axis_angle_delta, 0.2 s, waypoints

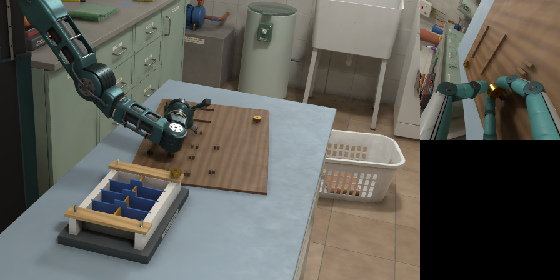R 385 325 48, -49 72 -49, 28 -40 -87, 19, tips 0 -12 147, 19 11 152, -18 10 151. Base. Camera 1449 -982 800, -53 73 -44, 79 61 8

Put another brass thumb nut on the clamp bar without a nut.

position: 0.0 0.0 0.2; gripper: 0.4; thumb: 0.0 0.0 0.0; index: -1.5 -0.9 -0.7; middle: 1.4 -0.8 -0.7
base: 0.0 0.0 0.0
